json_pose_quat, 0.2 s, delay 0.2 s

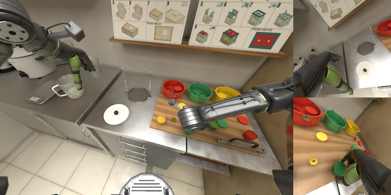R 362 -227 53, 0 0 -100, 53 -85 1, 33, tips 15 14 125, 15 79 126, 6 44 68, -10 41 61, -21 40 55. L 433 228 317, 0 0 -100, -100 0 0, 96, tips 15 12 123, 21 -106 124, 4 -106 125, -13 -107 122, -28 -104 102. Base. Head 0 46. Camera 107 -3 541, 69 0 -72, 0 -100 0
{"right": {"position": [0.362, -0.227, 0.053], "rotation": [0.002, 0.961, 0.277, 0.001], "gripper": 0.033, "thumb": [0.015, 0.014, 0.125], "index": [0.015, 0.079, 0.126], "middle": [0.006, 0.044, 0.068], "ring": [-0.010, 0.041, 0.061], "little": [-0.021, 0.040, 0.055]}, "left": {"position": [0.433, 0.228, 0.317], "rotation": [0.001, -0.707, 0.707, 0.000], "gripper": 0.096, "thumb": [0.015, 0.012, 0.123], "index": [0.021, -0.106, 0.124], "middle": [0.004, -0.106, 0.125], "ring": [-0.013, -0.107, 0.122], "little": [-0.028, -0.104, 0.102]}, "base": [0.000, 0.000, 0.000], "head": [0.000, 0.800]}

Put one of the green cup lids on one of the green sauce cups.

{"right": {"position": [0.362, -0.227, 0.051], "gripper": 0.039, "thumb": [0.015, 0.009, 0.125], "index": [0.015, 0.084, 0.126], "middle": [0.006, 0.044, 0.069], "little": [-0.021, 0.040, 0.056]}}
